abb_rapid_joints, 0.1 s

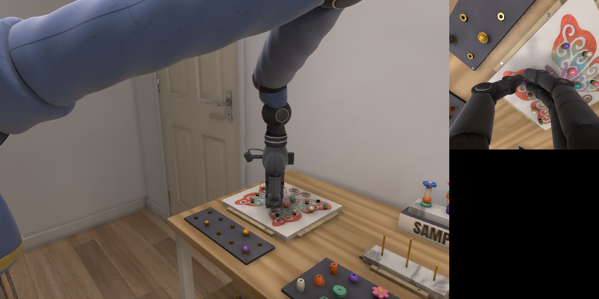R joints -47 119 28 111 -62 11 114, 648 -535 63, -1 1 -100, 95 30 0, 2, tips 0 -13 176, 15 9 177, -15 14 179. Torso joints 630. Camera -160 -796 512, 84 43 -32, 45 -89 -4
MoveAbsJ [-46.7,119.5,28.2,110.9,-62.5,11.0,114.2], vmax, fine, tool0;
g_MoveTo 1.8;
Set_thumb [0.0,-12.9,176.3];
Set_index [15.2,8.6,177.2];
Set_middle [-15.2,14.2,178.5];
Set_torso [630.0];

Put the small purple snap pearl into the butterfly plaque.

MoveAbsJ [-47.9,119.4,28.3,110.5,-61.5,10.0,114.1], vmax, fine, tool0;
g_MoveTo 0.0;
Set_thumb [0.0,-9.7,175.1];
Set_index [15.2,8.7,177.2];
Set_middle [-15.2,9.3,176.6];
